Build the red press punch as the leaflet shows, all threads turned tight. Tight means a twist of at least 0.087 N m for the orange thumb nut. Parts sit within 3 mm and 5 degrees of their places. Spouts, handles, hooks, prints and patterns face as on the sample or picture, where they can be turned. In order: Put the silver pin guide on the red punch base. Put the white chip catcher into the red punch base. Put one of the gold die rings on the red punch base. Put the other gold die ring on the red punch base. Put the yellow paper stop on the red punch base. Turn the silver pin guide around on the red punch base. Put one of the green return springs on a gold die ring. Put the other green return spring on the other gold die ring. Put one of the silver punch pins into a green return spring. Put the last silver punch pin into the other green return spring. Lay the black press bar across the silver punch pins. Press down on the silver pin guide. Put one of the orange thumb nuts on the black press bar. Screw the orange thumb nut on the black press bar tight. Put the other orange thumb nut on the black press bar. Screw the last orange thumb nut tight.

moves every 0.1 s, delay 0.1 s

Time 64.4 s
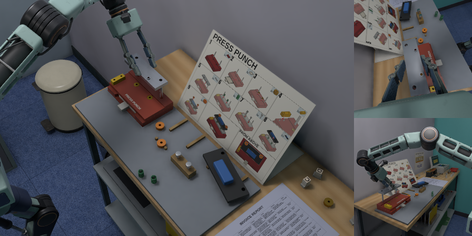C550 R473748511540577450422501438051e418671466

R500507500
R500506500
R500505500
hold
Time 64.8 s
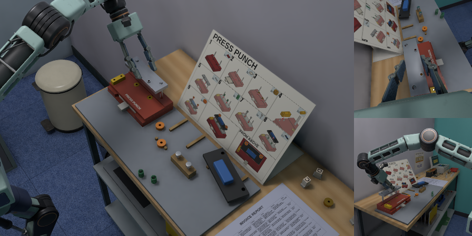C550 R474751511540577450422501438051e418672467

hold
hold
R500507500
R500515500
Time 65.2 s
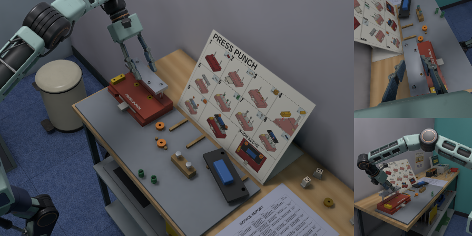C550 R473752511540577450422501438051e418673467

R500521500
R500523500
R500520500
R500516500
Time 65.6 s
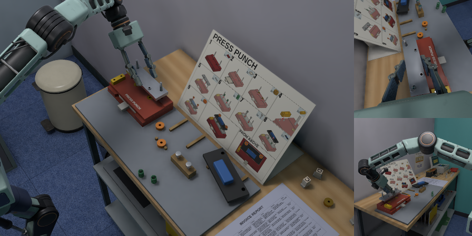C550 R474761511540577450422501438051e419677468

R499510500
R498506499
hold
R499501500500500501510
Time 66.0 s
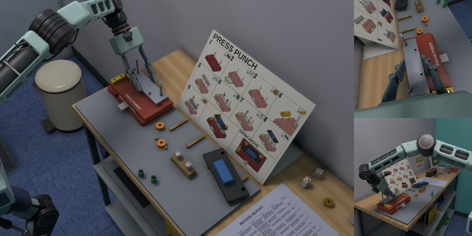C550 R473765511541577450422501438051e420678469

R500501500500500501509
hold
hold
hold
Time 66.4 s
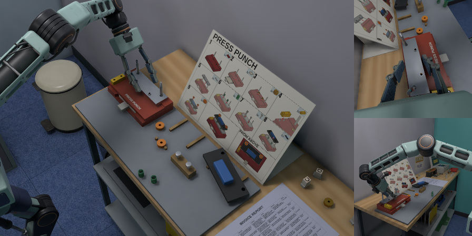C550 R473765511540577450422500438060e420679469

hold
R498491501
R496484498500499500474
R496484483500496500500
R497488464500494500500
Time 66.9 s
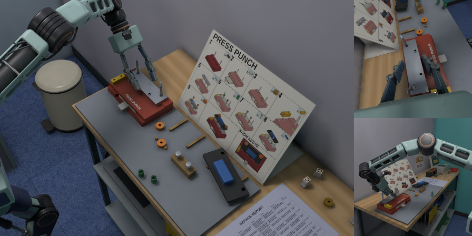C550 R472761510541577451423500436058e420672465

R498493450500492500500
R497497446500492500500e503458456
R497500444500492501500
R497501444500491501500
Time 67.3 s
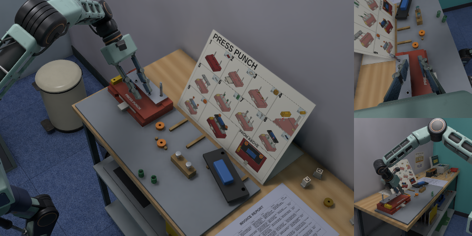C550 R471759489547577457431501428034e420653447

R497502444499491501500
R497502445499492501500
R498502445499492501500
R498501444500492500500
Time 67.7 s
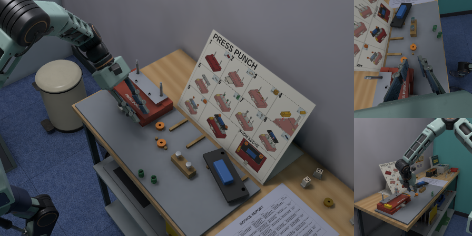C550 R470760464553577463442501419034e415640431

R498502444500492500500e484480467
R498503446499492500500
R499503450499492501500
R499504455500493501500
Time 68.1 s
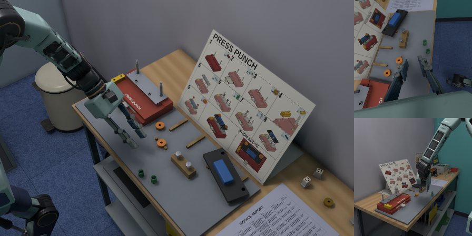C550 R470761440558576470453501412034e407632418

R499506465500495500500
R501508477500497500500
R502507489
R502505496499500500500
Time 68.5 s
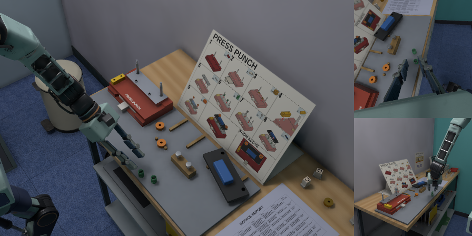C550 R470763427559577475460501408034e406631413

hold
hold
hold
hold
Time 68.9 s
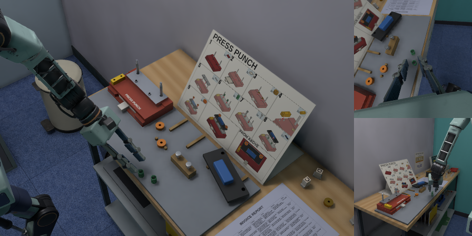C550 R470764426559576474460500408034e407631414

hold
R503508499
R505516498
R506519498
R505517498
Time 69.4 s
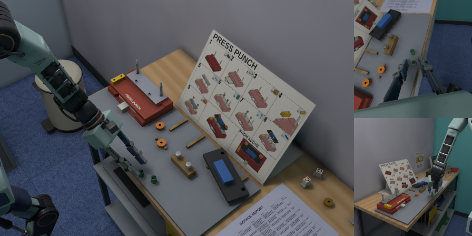C550 R472770426559576474460500408034e413635414

R503513498
R502508499
R501503499
hold
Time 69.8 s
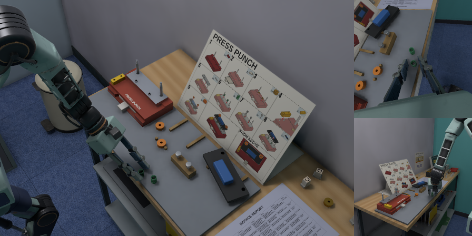C550 R473774425559576474460500408034e418639414

R500500500
R500500500500499500480
hold
R500500500
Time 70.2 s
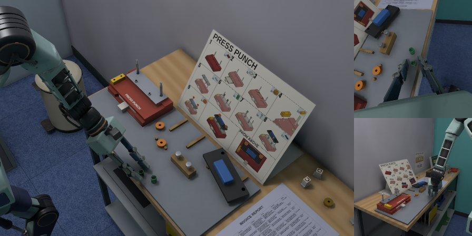C550 R473774425559576475460500408026e417638414

hold
hold
hold
R500500500500500500497
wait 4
R500493501
R500485505500498500500
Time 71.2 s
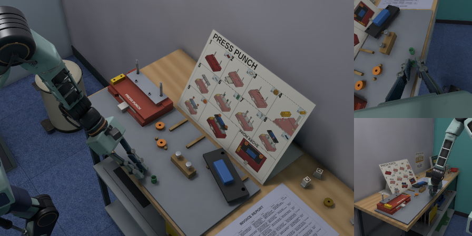C550 R473773425559576475460500408017e416638414

R499483518500492500500
R498485532500486500500
R496487543500480500500
R496488548500477500500
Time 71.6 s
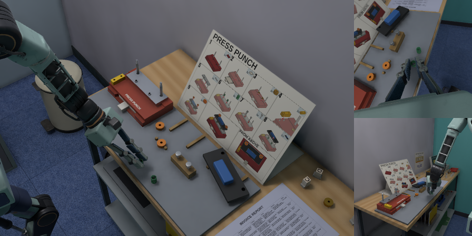C550 R472766435563576484475500403017e409633415

R496491550500477500500
R496492551500477500500e496498500
R496493552500476500500e498499499
R496493552501476500500e499499501
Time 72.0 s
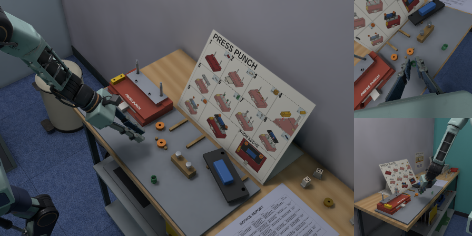C550 R470762458564576506510499401017e407631417

R495493552501476500500
R495493551500476500500
R495494550500476500500
R495495552501475500500
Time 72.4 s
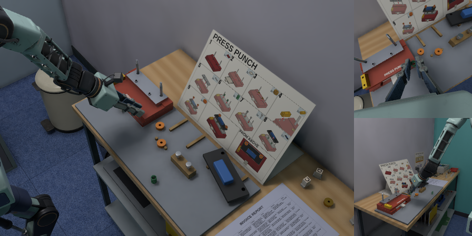C550 R468759480558576528545499411017e407632418

R496495552501476501500
R496495551501476501500
R495496547501478500500
R496497540501481500500
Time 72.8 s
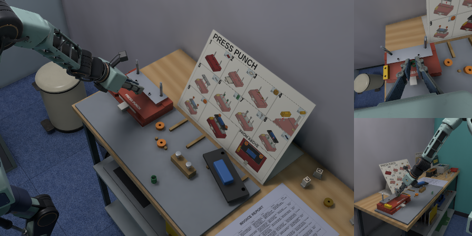C550 R466757503544577547574500432017e412635421

R497500529500486500500
R498503519500491500500
R500504509501496500500
R500504503
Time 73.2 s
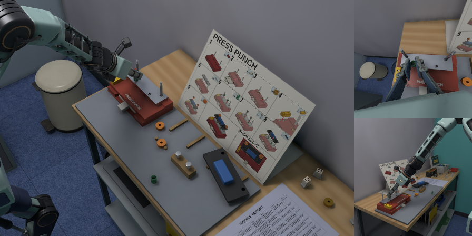C550 R465758514534577554585499447017e415639424

hold
hold
hold
hold
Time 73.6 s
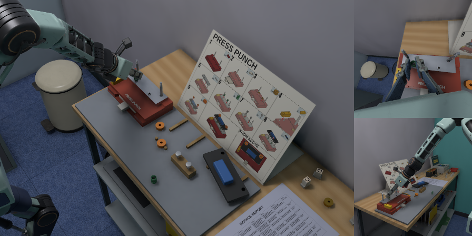C550 R465758514534576555585500447017e416639423

hold
R500502500500500499500
R500505500
R500506500
R499505500
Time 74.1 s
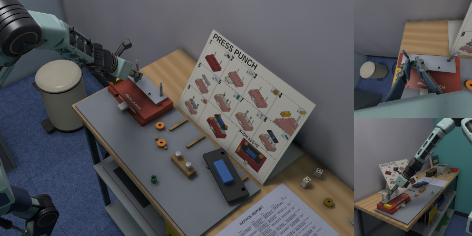C550 R465760514535576555585499447017e418641423

R499504500
hold
hold
R500500500
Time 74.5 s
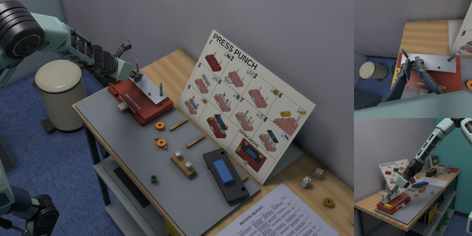C550 R465760514535576555585499447017e419641423

R500496500
R500494500
R500495500
hold
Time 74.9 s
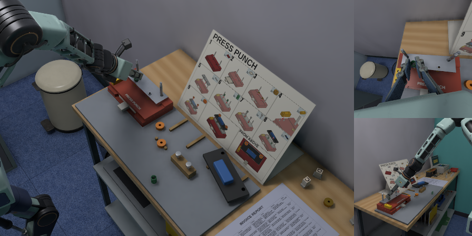C550 R465759514535576555585499447017e417639423

R500500500
hold
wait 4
R501502501
R501505501501500499500
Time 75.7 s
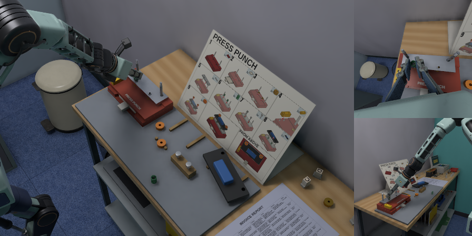C550 R465758514535576555585499447017e417640423

R501506501
R500506500
hold
hold
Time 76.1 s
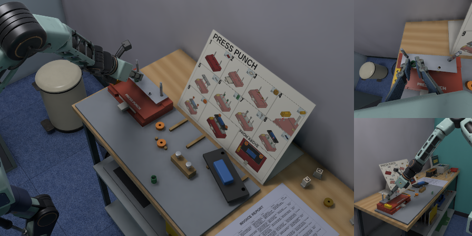C550 R465761514535575555585499447017e420642422

hold
R501500500500500500509
hold
R500500500
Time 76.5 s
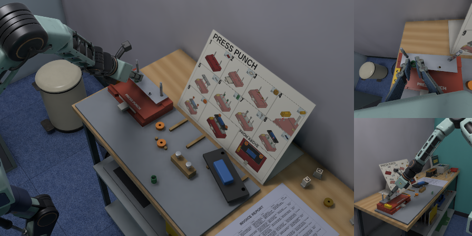C550 R465761514535575555585499447025e420642422

hold
hold
hold
R499492497
R498485491500501500508
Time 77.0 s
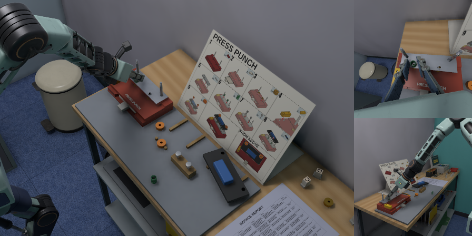C550 R465761514535575555585499447026e419641421

R500486476500503500500
R503492462500506500500
R507497452501508500500
R507499447501509500500
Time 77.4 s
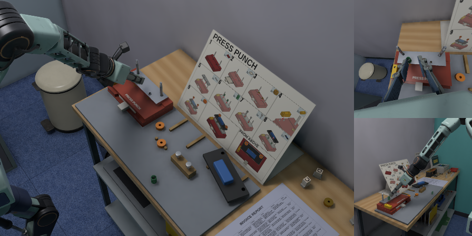C550 R466756502539575553581499442034e415636410

R508501445501509499500
R508503446501509499500
R508504446501510499500
R508504446501509499500e491500466
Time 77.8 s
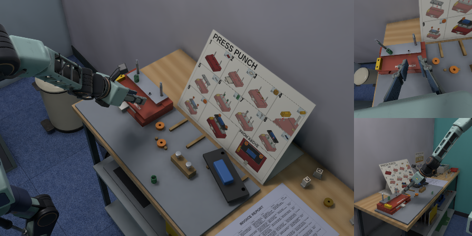C550 R469756478547574548572499431034e413636393

R508504446501509500500e489501467
R509504445501510500500
R509505446500510499500
R508506446500509499500
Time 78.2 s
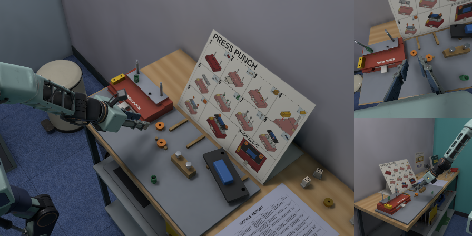C550 R473758454554573542562500421034e408637377

R509505447501509499500
R509506446501510499500
R509506450500509499500
R508507456500508499500
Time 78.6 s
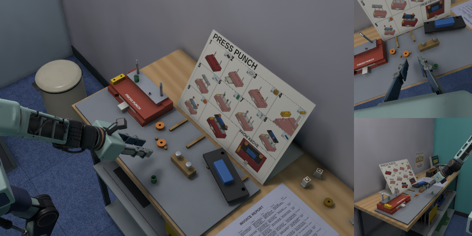C550 R476761430561571535550500413034e401641362

R507507466500507499500
R505507478500504500500
R504506489500502500500
R502505497
